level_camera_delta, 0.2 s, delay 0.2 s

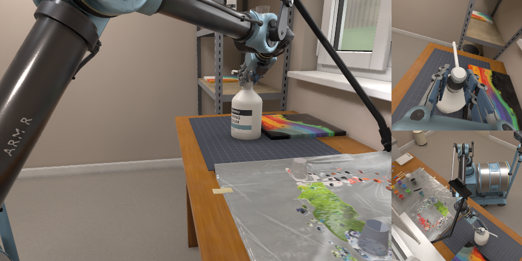R 193 118 1021, -14 57 81, 99 0 17, 40. Camera 353, -1 30 95, 100 2 0

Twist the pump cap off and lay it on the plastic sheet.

R501498501499478500490
